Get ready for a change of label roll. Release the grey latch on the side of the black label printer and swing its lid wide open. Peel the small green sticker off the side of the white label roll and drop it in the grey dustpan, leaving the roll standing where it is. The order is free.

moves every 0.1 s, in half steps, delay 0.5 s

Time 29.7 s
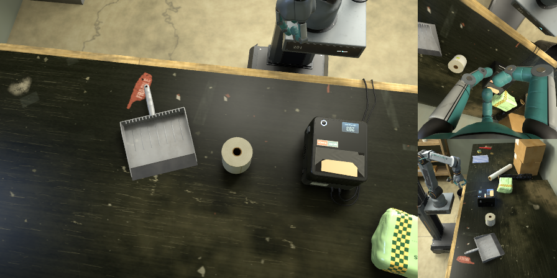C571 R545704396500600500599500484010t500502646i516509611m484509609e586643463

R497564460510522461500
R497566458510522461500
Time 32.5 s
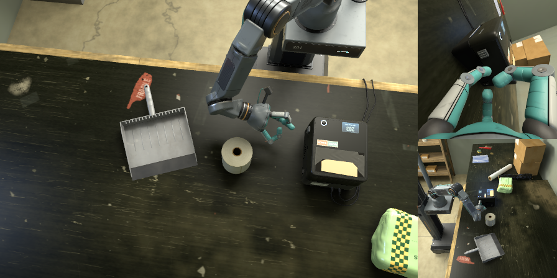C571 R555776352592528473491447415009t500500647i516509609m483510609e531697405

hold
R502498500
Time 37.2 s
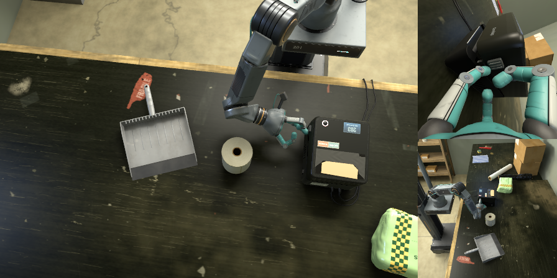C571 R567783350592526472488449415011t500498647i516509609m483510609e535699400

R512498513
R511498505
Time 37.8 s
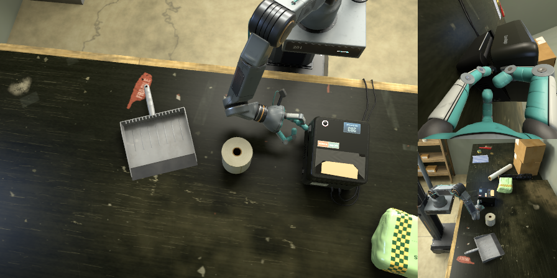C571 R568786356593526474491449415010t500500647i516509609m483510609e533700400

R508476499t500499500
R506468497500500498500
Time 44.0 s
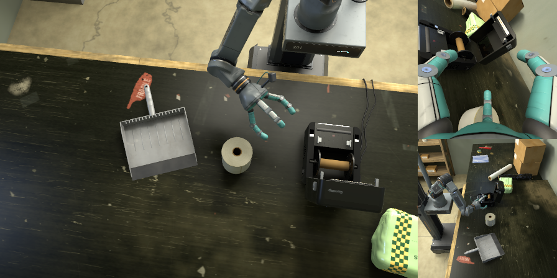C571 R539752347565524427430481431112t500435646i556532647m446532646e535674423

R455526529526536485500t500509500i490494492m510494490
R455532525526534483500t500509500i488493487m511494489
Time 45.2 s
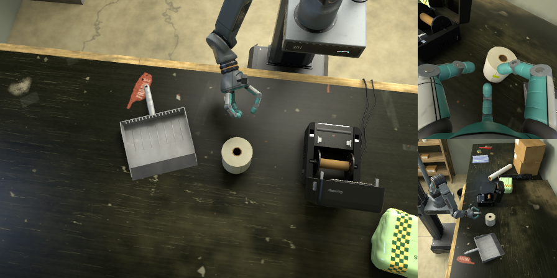C571 R514769361525546415405529488041t500470634i524514633m476514632e531671434

R502542464507512495500t500503499
R504538463506510495500
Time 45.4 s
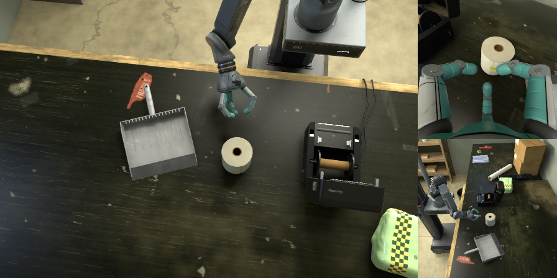C571 R511772363520549415406533497038t500472633i523513632m477513632e530671435

R505532469
R504518481502504498500
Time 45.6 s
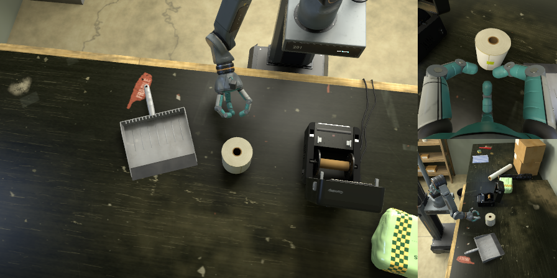C571 R507776363514554417408538509031t500472634i518510630m482511630e530672434

hold
hold
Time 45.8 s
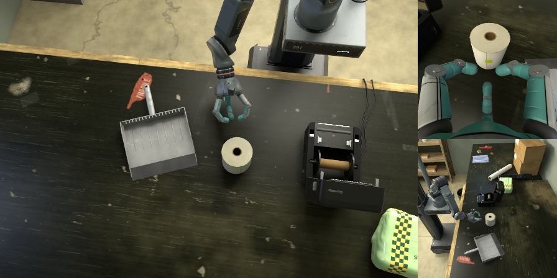C571 R506780360512556418409540514036t500473633i522513632m478513632e529674432

hold
R501510494
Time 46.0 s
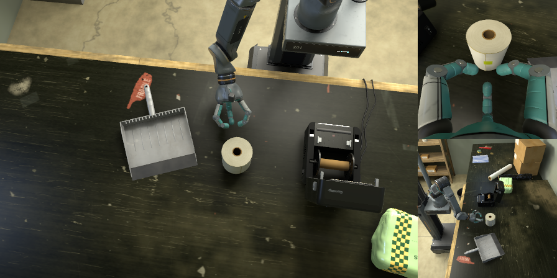C571 R507783358511557418410540516036t500474633i522513632m478513632e529676428

R501520488
R502530482
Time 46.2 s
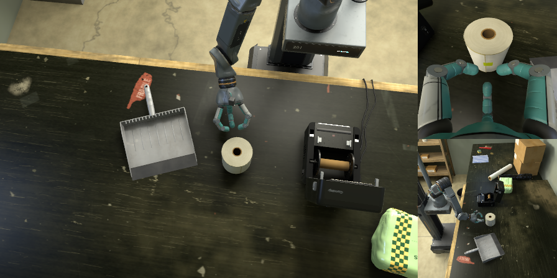C571 R507785355510557419411541518036t500474633i523513632m478513632e528678426

R502532482500502500500
R502532482
R502528482
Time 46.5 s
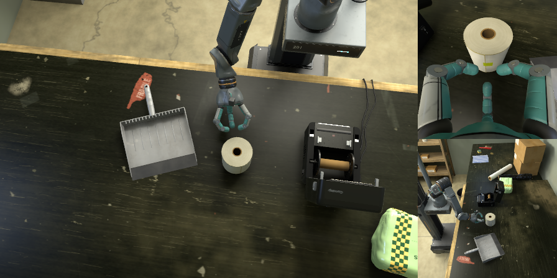C571 R507785355510557419411541518036t500474633i523513632m478513632e528678426

R502520484
R503512488
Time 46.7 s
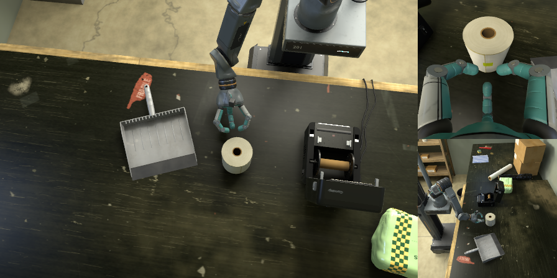C571 R507786355510557419411541518036t500474633i523513632m478513632e528680425

R503506488
R503504490
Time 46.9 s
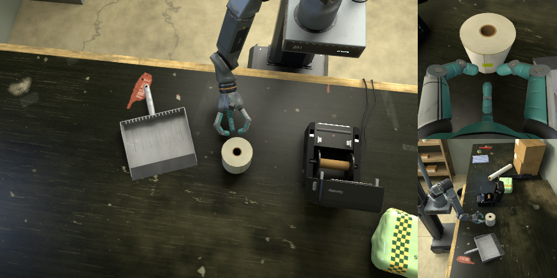C571 R507790353510557419411541518036t500474633i523513632m478513632e527682423

R503502492
hold
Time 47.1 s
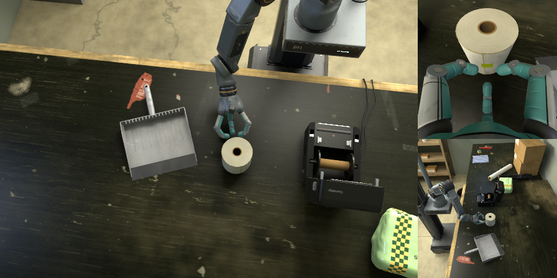C571 R507792351510557419411541519036t500474633i523513632m478513632e526684421

hold
Rt500505500i496497500m504498500
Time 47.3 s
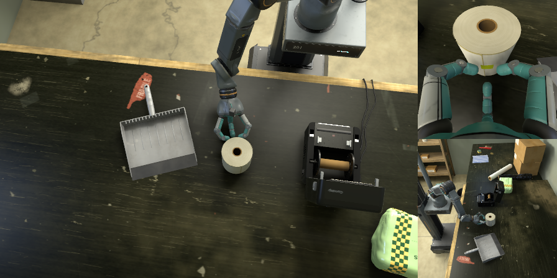C571 R507794350510557419411541519036t500474633i523513632m478513632e526686420

R500498498i492495500
Ri495497500m504498500
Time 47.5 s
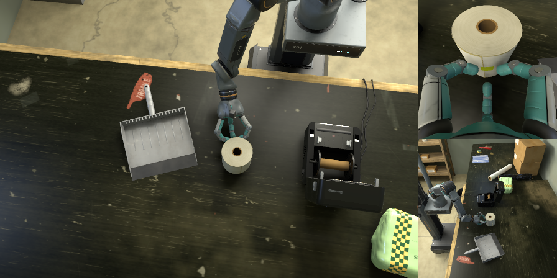C571 R507794349510557419411541519036t500474633i523513632m478513632e526686419

Rt500498500i496498500m504498500
Ri501500500m504498500
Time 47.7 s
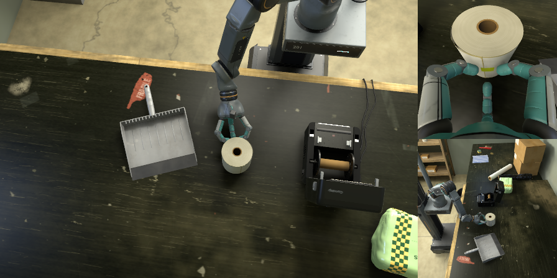C571 R508795348510557419411541519036t500475632i523513632m478513632e526686419

Rt500498500i500499500m500499500
Rt500502500i497498498m502498498
Rt500504500i495497498m503498498
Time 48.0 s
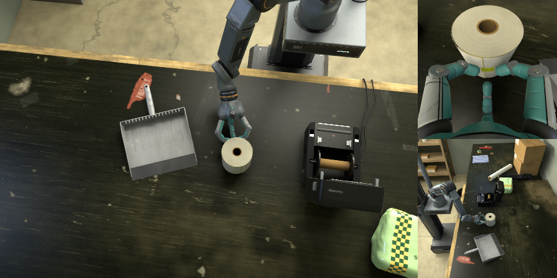C571 R508795348510557419411541518029t500478632i519512632m480512632e526686419

hold
Rt500503499m503499499
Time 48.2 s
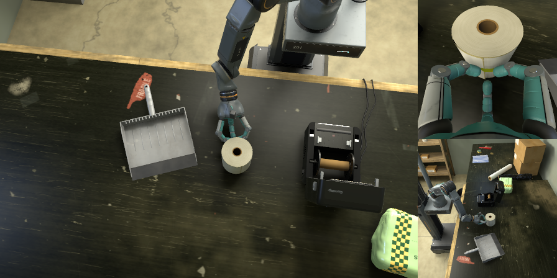C571 R507795348510557419411541518025t500479632i517510632m482511632e526686419

Rt500503499i497497499m502499499
hold
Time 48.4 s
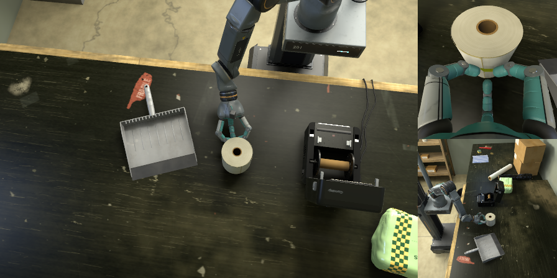C571 R507795348510557419411541519025t500477631i517510632m484509632e526686419

Rt500502500i499498500m500500501
Rt500503499i498497499m501500500
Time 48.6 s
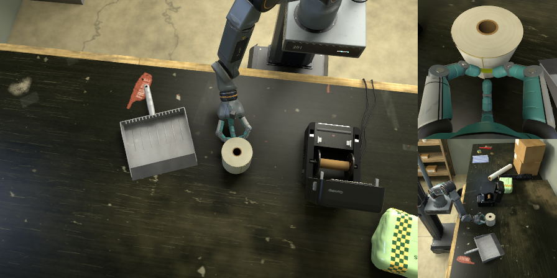C571 R507794348510557419411541518022t500479632i515509631m485508631e526686419

Ri497497498m501499500
Rt500504499m502499499
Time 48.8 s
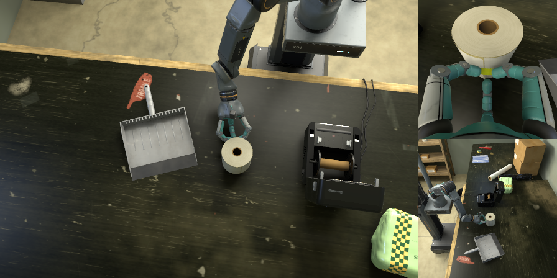C571 R508794348510557419411541518019t500479632i514509631m486508631e526686419

Ri497496498
Ri497496498
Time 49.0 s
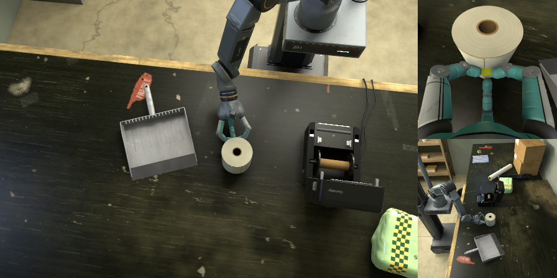C571 R507794348510557419411541518018t500480632i513509631m487507630e526686419

Rt500504499m501499500
hold
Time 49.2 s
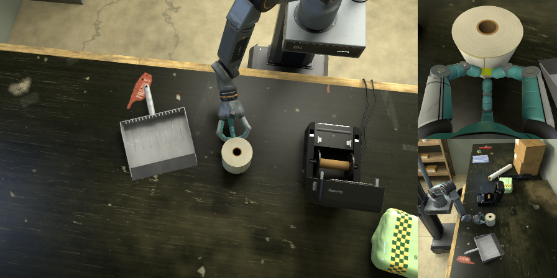C571 R507794348510557419411541518018t500480632i513509632m487507631e526686419

hold
hold
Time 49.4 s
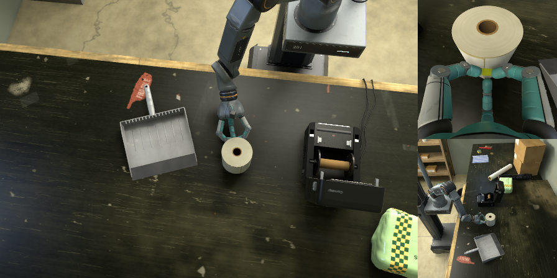C571 R507794348510557419411541518017t500480632i513510632m488507630e526686419

Ri496495498m501500500
hold
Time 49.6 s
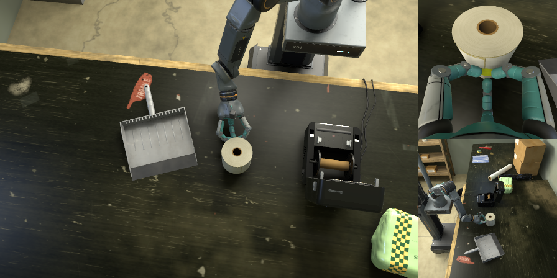C571 R507794348510557419411541518016t500481632i513510632m489506630e526686419

hold
R500500500i497496498m500500501
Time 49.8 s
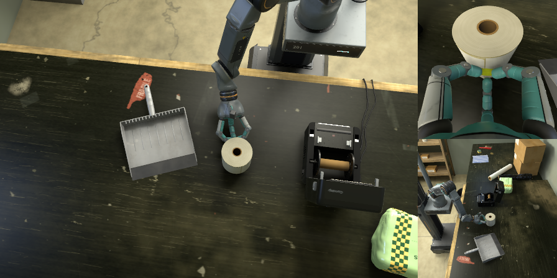C571 R507794348510557419411541518015t500481632i512510632m489506630e526686419

Rt500503499i498496498m499501501
R496500502i499496499
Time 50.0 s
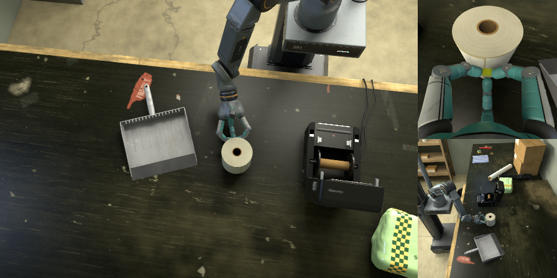C571 R507794348510557419411541518015t500482632i512510632m490506630e526686419

R494500503t500502500i499497499m498501501
R490500503
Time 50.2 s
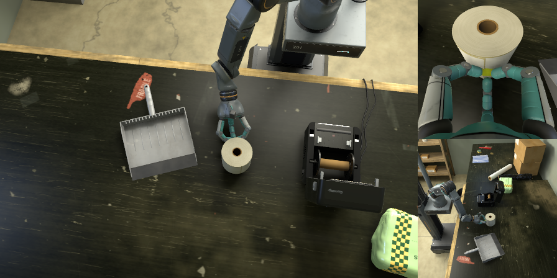C571 R507794348510557419411541518014t500482632i512510632m490506630e526686419

R488498501i499498499
R484498502
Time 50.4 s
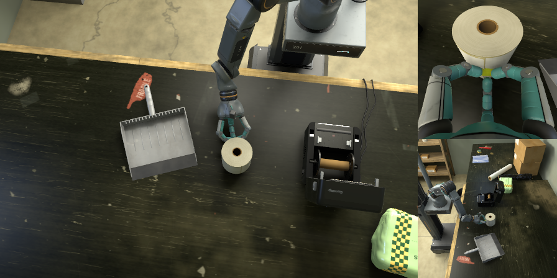C571 R507794348510557419411541518014t500482632i512510633m490506630e526686419

R482498502
R481498506
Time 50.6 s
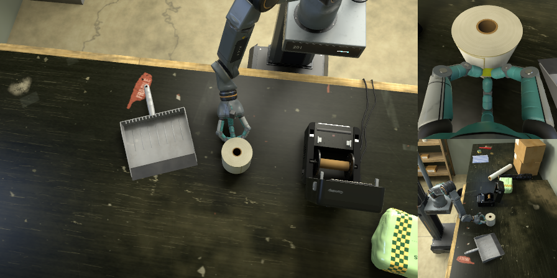C571 R507794349510557419411541518014t500482632i512509633m490506631e526686419

R479496510
R480490514m499500501
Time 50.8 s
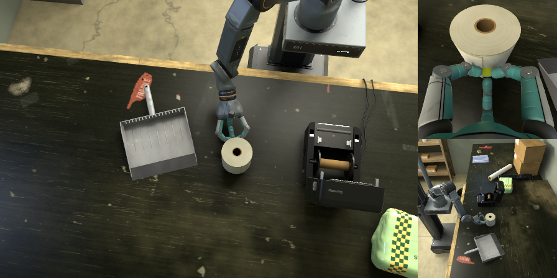C571 R507795349510557419411541518015t500482633i512508633m489507631e526687419

R480488520
R486486520
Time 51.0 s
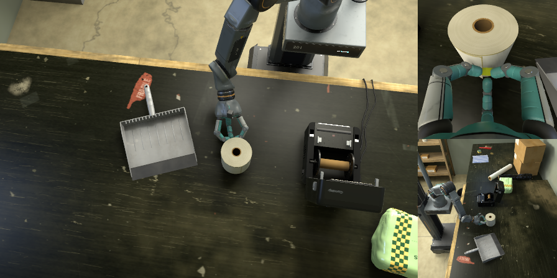C571 R505794349510557419411541519015t500481633i512508633m488507631e525687420

R490488515
R493490509
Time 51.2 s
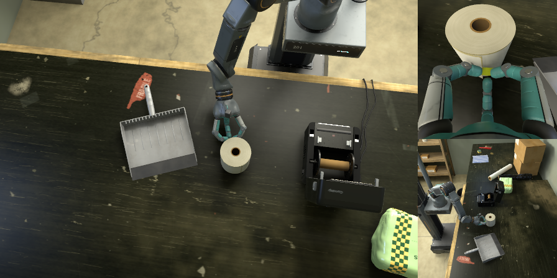C571 R503794349510557419411541518015t500481634i512508633m488507631e524687420

R496494504
hold
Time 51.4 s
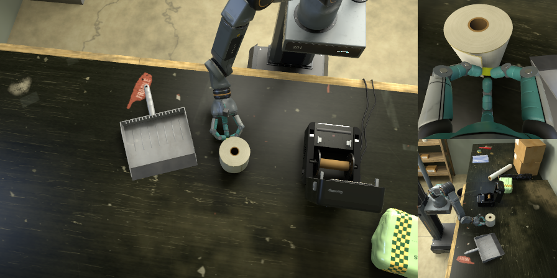C571 R501794351510557419411541519015t500481634i512508633m488507632e524687421

hold
hold
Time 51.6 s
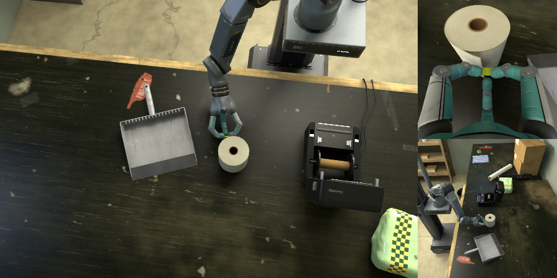C571 R500793352509557419411541519016t500481634i512508633m488507632e523686423

hold
hold
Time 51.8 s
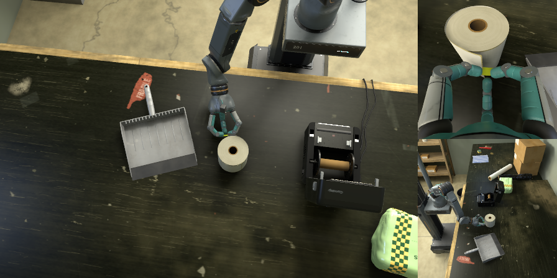C571 R500792353509557419411541519016t500481634i512508633m488507632e523686424

R500500502
R500504502
R500508502
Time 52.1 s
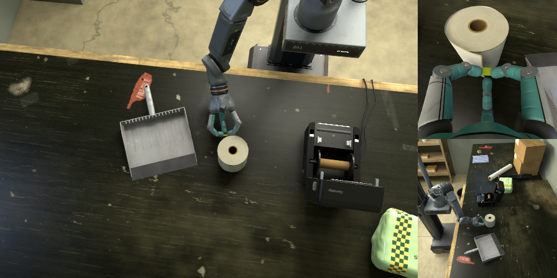C571 R500792353509557419411541519015t500481634i512508633m488507632e523686424

R500512500
R500512500
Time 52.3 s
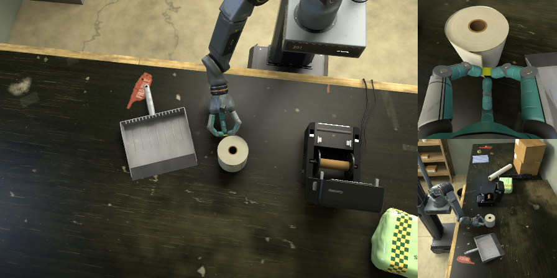C571 R500792353509557419411541519015t500481634i512508633m488507632e523686424

R502512500
R502512500
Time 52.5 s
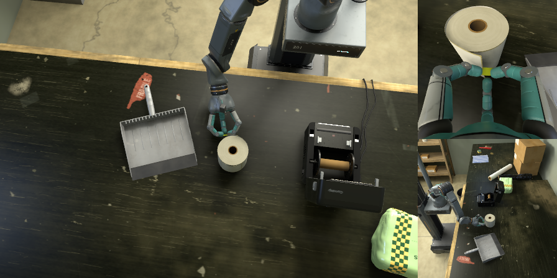C571 R500792353509557419411541519015t500481634i512508633m488507632e523686424

R502512500
R500508500
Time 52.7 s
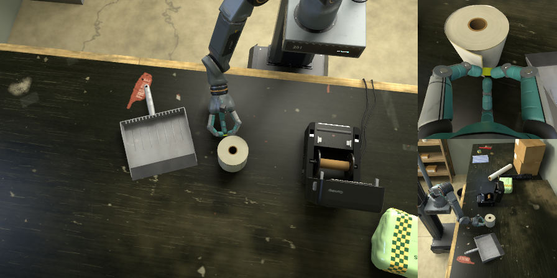C571 R500793353510557419411541519015t500482634i512508633m488507632e522686424

R500506502
hold
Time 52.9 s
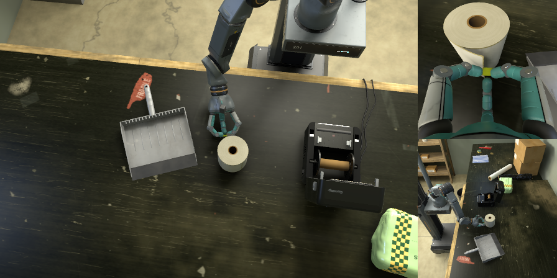C571 R499794353510557419411541519015t500482633i512508633m488507632e522687424

hold
hold
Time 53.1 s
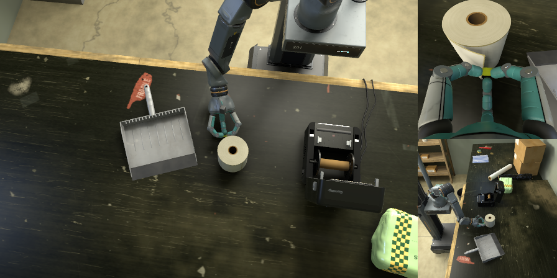C571 R500795353510557419411541519015t500482633i512508633m488507632e522688423

hold
hold
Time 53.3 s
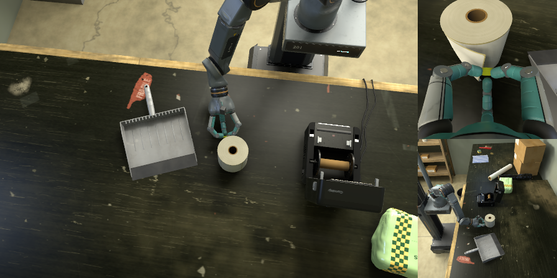C571 R500796353510557419411541519015t500482633i512508633m488507632e521689423

R484486502505498506500i503501500m498501500
R464470502511498511500
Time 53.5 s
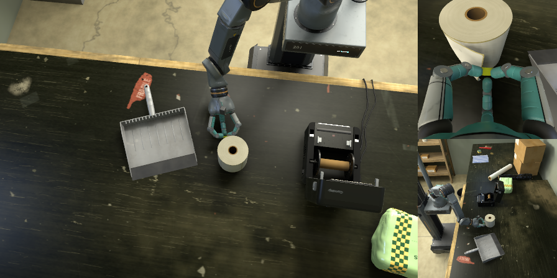C571 R500797353510557419411541519015t500482633i512508633m488507632e521689423

R452462503514496515500i503501501
R466472502
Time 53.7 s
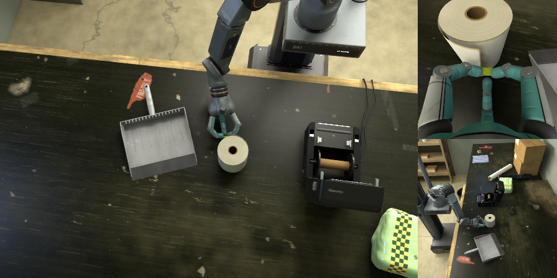C571 R500797353509557419411541519015t500482633i512508633m488507632e521689423

R482486502
R496494500502500502500
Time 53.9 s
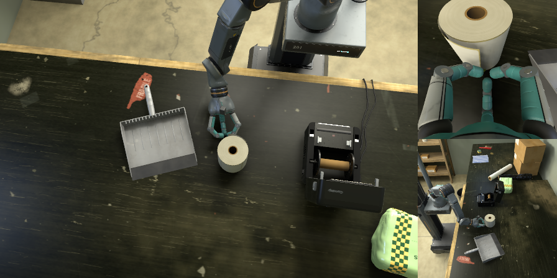C571 R500797353510557419411541519013t500483632i511507632m488507632e521689423

hold
R502498500
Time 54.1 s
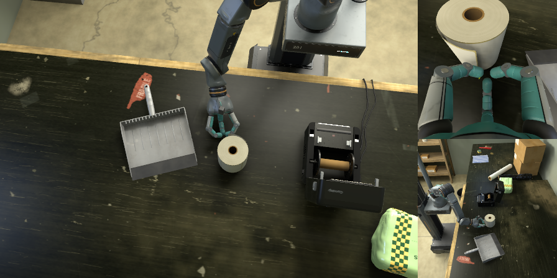C571 R497795353509560420410538519015t500484632i513508632m486507632e522688424

hold
hold
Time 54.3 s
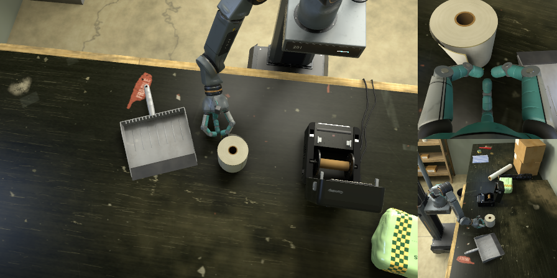C571 R494793354507562422408535519016t500484632i514508632m486508632e522685425

hold
hold
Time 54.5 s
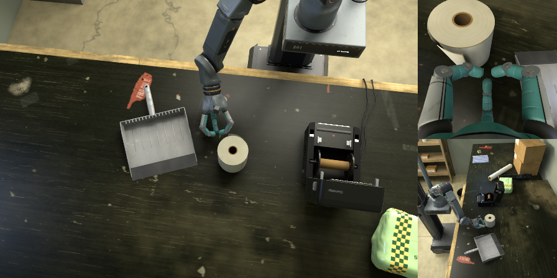C571 R492792354507563423408534519017t500484632i514508633m486508632e523685425

hold
R484488500505498506500
